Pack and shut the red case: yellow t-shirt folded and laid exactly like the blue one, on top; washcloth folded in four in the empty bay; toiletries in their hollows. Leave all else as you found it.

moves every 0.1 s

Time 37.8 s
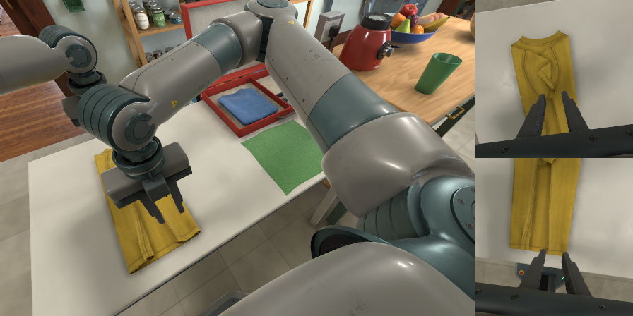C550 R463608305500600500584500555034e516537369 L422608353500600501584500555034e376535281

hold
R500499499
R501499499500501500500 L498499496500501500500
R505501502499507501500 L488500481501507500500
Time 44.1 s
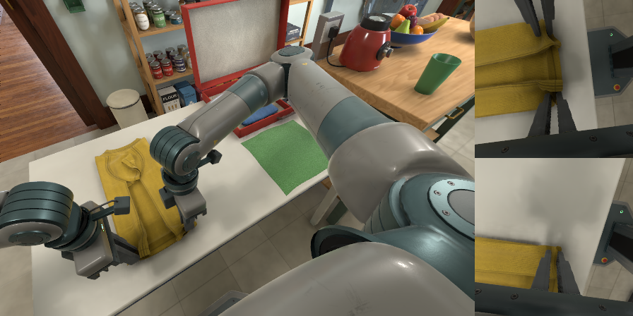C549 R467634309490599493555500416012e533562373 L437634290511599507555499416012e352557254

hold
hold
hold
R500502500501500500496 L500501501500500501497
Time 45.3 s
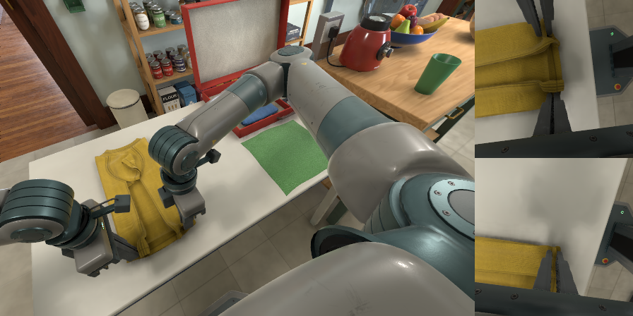C549 R466634310490599494555500417009e533562373 L437634291510599506555500416003e353556254

hold
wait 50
R501496500e501494501 L500495500
R501489500 L500489500
R500483500 L501482500
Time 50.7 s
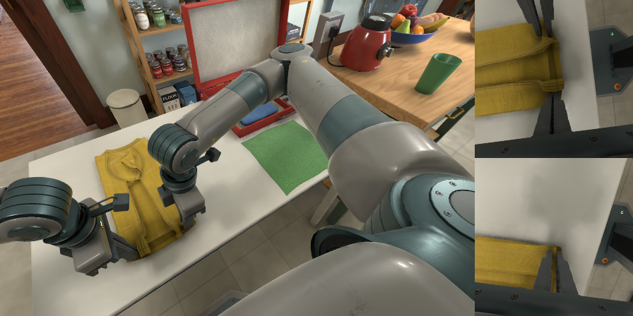C550 R466632310491599494555500416008e533560373 L437632290510599506555500416002e353555254

R500477499 L501477499
R501475499 L501474499
R501473498 L501473499
R501471499 L501471499
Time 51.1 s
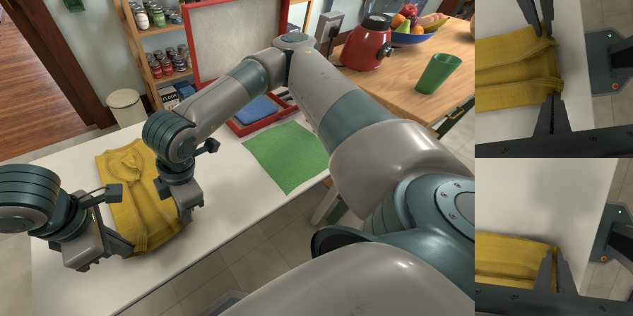C550 R466624310490599494555500416008e532555374 L437624291510599507555500416002e352550254

R500469499 L500470499
R500467500 L500467499
R500466499e502474501 L500466499
R500463499e502472500 L501463500
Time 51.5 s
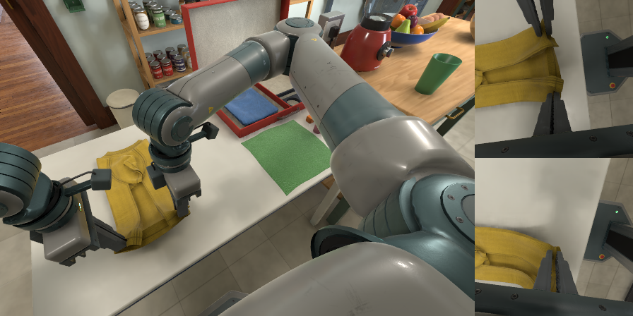C550 R466616310490599494555500416008e532548374 L437615290510599507555500416002e352543253

R501464499e502472499 L501464499
R501473499 L501473499
R501484499 L501484499
hold
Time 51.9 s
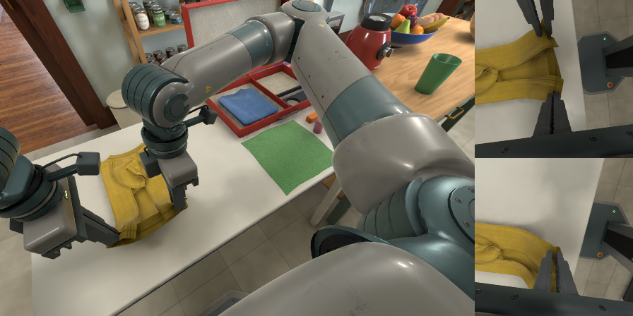C549 R466606310490599494555500416008e533540373 L437606291510599507555500416002e353536252

hold
hold
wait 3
B499500500
B492500500
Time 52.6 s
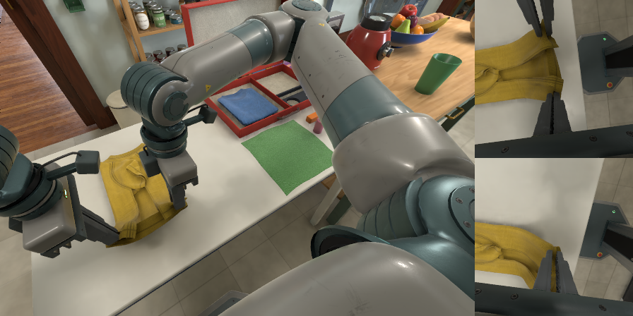C550 R466606310490599494555500416008e533540373 L437606291510599506555500416002e353536252

B480500499
B465500499
R503497496 B453500499
B444500499
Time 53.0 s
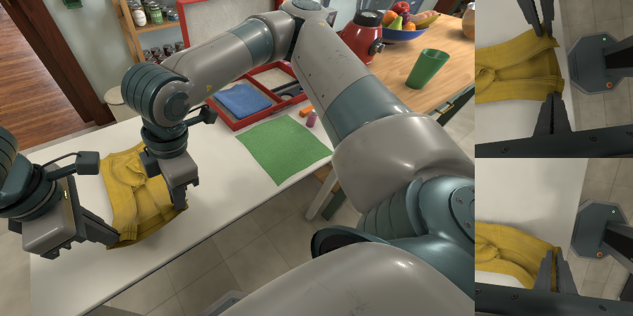C550 R467606309490599494555500416008e533539372 L437606290510599506555499416002e354535251

R501499499500500501500 B440500499
B439500499
B442500499
B448500499
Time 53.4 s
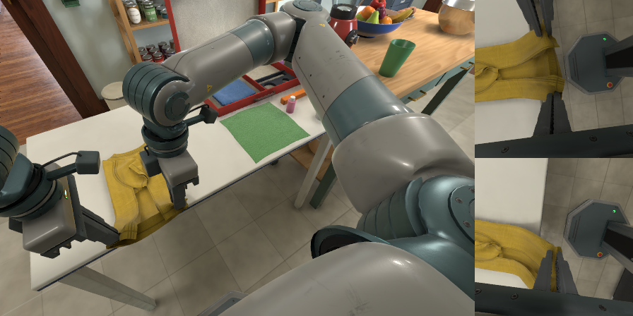C549 R466606310490599494555500416008e533540374 L437606291510599507555500416002e352536253

B458500499
B470500499
B485500500
hold
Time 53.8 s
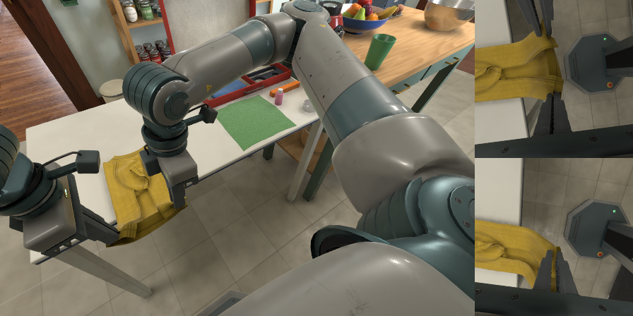C549 R466606311489599494555501416008e533541374 L436606291510599507555500416002e352536253

R499500501
hold
L502498497
hold
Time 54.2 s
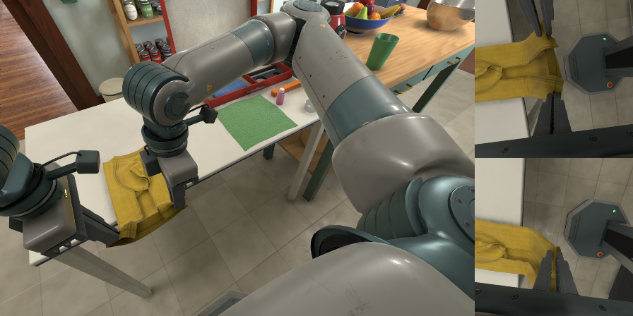C550 R466606310490599493555500416008e534540373 L437606290510599506555500416002e353536252

hold
hold
hold
hold
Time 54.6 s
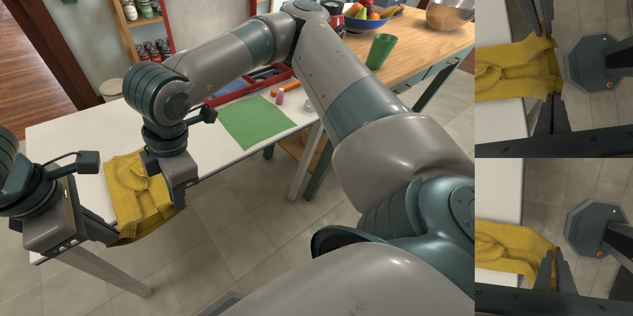C550 R466606310490599494555500416008e533540373 L437606291510599506555500416002e353536252

hold
R500498500 L500498500
R497491506499500500500 L496491506499500499500
R492483513498500499500 L492483513
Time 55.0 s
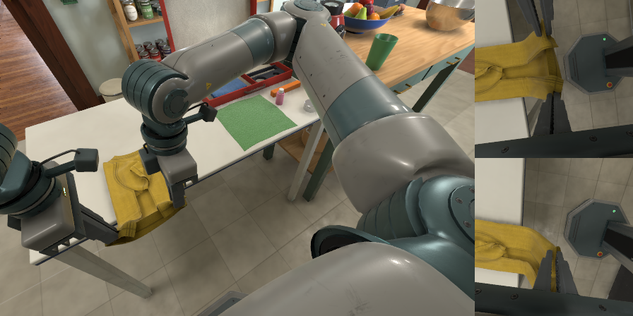C549 R466605311490599493555500416008e534540373 L437605291510599506555499416002e353536252

R489477518 L488477520498501499500
R487475521498501498500 L486475523498501499500
R486476523498501498500 L485476525498501499500
R484477525497501498500 L484478526498501498500
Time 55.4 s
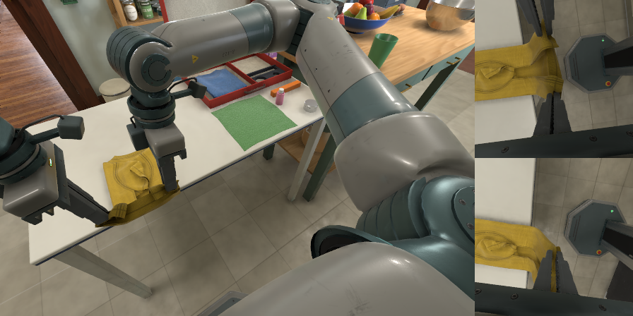C550 R461598318492599491554496416008e535537373 L432598299512599503554496416002e353533251

R483479527496500498500 L483480528497502498500
R482481529496500498500 L482481530496502497500
R482482531496500497500 L481482532495502497500
R482484532495501497500 L480483533495501497500
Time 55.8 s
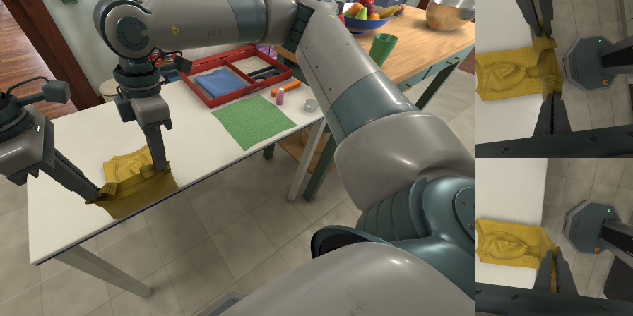C550 R456592327495599486554491416008e535535373 L426592309516599498552490415002e353532252

R481486533495501497500 L480486534495502497500e508498514
R480490533495500497500 L479489534495502497500
R480494534495500497500 L479494535495502497500
R480498534495500497500e484504498 L479498535495502497500
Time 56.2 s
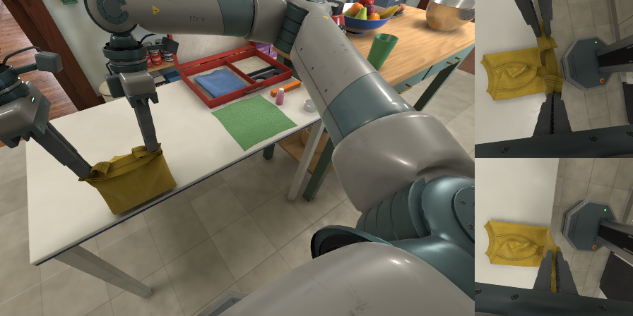C550 R449589338498598479553483417008e532536373 L419589320519598492549483415002e356532257

R479501534495500497500e480503497 L479502535495502497500
R479504534495500496500 L479505535495502497500
R479508535494500496500 L478508535495501497500
R480510533495500497500 L479510534495501497500
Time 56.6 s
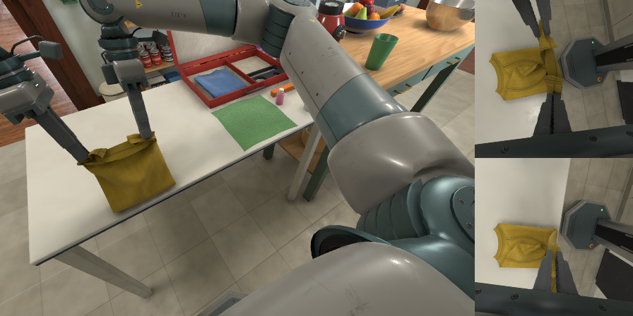C550 R443590349503596473552475419008e526537372 L412590331523596485547476415002e360534264

R486508524496501498500 L485508525496501498500
hold
R498501504
R500499500
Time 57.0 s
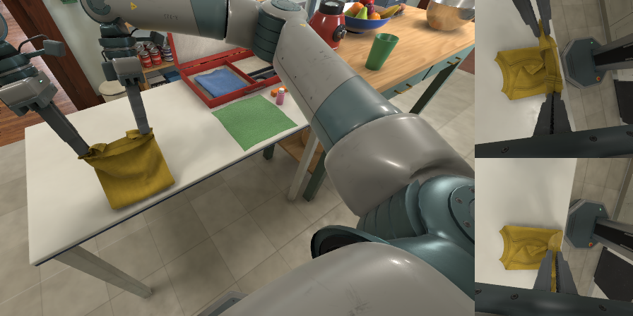C550 R440592354504595470551472419008e522539371 L410592336524595482546473416002e364537268

hold
hold
hold
hold
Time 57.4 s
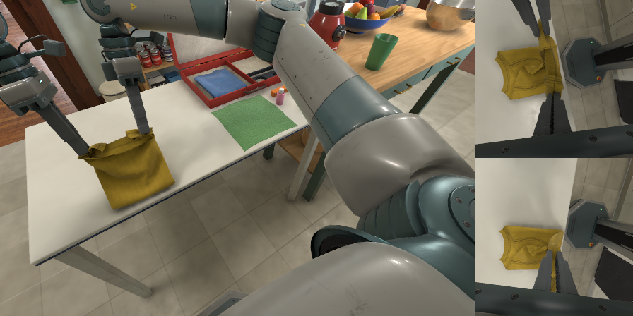C550 R440592354504595470551473419008e522539371 L410592336524595482546473415002e364537269

hold
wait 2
R494510510498499499500 L494510510498500499500
R488520521496498498500 L488521520496500497500
R483530529495498497500 L484530528495500496500
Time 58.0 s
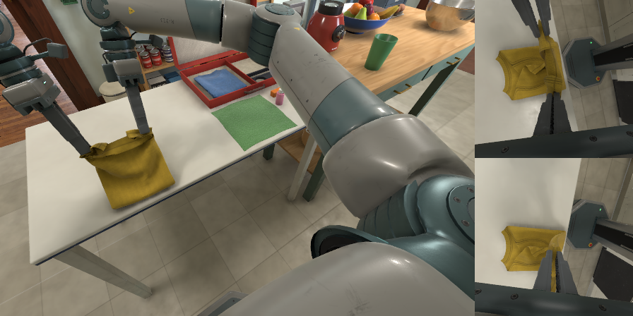C549 R438596358505595468552470420008e519541371 L407596340526594480545470416002e365538271

R483533531494498496500 L483534529494500496500e527520532
R484534527495498496500 L485533525494500497500
R487532522495498496500 L488532521495500498500
R490532518496499497500 L490532517496500498500
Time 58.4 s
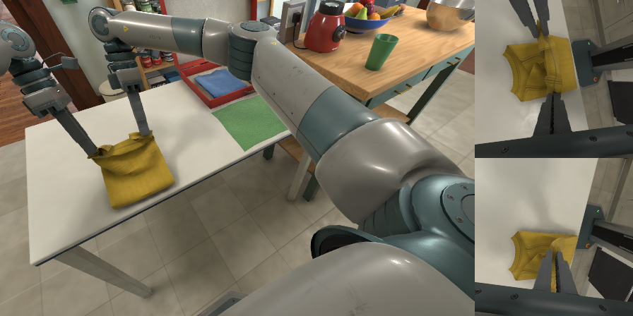C550 R433607367510592461552462424008e509547367 L403607348530592473544462419002e374545280

R492531515496499498500 L491532515496500498500
R493532513497499498500 L492532513496500498500
R493531511497499498500 L493531511496500498500
R495531509497500498500 L495531508497501499500
